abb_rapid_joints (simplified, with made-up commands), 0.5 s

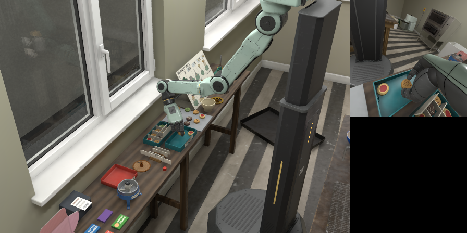R joints -10 24 54 23 -109 -123, 465 123 58, -14 -16 -98, -74 67 0, 17, tips 19 31 149, 20 81 150, 8 53 78, -14 50 69. Torso joints 717. Camera -584 1530 1321, 51 -66 -55, -79 -61 -1
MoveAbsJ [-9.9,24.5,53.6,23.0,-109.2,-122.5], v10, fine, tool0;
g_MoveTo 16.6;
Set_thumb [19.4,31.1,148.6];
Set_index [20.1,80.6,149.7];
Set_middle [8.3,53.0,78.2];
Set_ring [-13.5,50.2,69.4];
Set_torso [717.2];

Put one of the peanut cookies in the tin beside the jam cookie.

MoveAbsJ [-9.6,26.9,44.3,22.6,-102.6,-124.8], v80, fine, tool0;
g_MoveTo 1.1;
Set_thumb [20.4,36.4,147.0];
Set_index [21.4,75.3,148.5];
Set_middle [8.3,53.0,78.1];
Set_ring [-13.5,50.2,69.3];
